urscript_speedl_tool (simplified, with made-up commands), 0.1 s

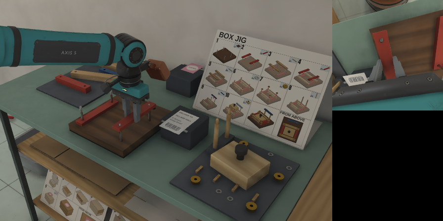R -112 634 959, 0 100 0, -80 0 60, 29. Base. Camera 730, 0 54 84, 100 1 0

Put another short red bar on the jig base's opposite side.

speedl(in_tool([-0.001, 0.002, 0.024, 0.00, 0.00, 0.00]), a=5)
rq_move(211)
set_base([0.000, 0.000, 0.00])
